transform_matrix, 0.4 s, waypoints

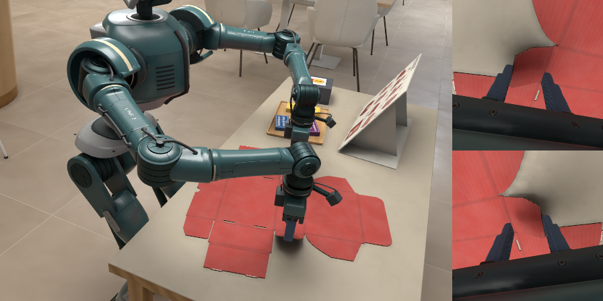R 555 -191 53, -2 9 -100, 26 -96 -10, 46. L 476 109 51, 2 -9 -100, 26 -96 9, 46. Base. Camera 709 -992 746, -33 79 -52, 90 42 7
right matrix: 0.967 0.255 -0.022 0.555 0.256 -0.962 0.093 -0.191 0.002 -0.096 -0.995 0.053; gripper: 0.046
left matrix: 0.966 0.260 0.017 0.476 0.260 -0.962 -0.086 0.109 -0.006 0.088 -0.996 0.051; gripper: 0.046
base: 0.000 0.000 0.000

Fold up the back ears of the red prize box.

right matrix: 0.968 0.250 -0.017 0.542 0.251 -0.961 0.117 -0.141 0.013 -0.117 -0.993 0.082; gripper: 0.041
left matrix: 0.969 0.247 0.021 0.489 0.248 -0.963 -0.106 0.060 -0.006 0.108 -0.994 0.080; gripper: 0.041
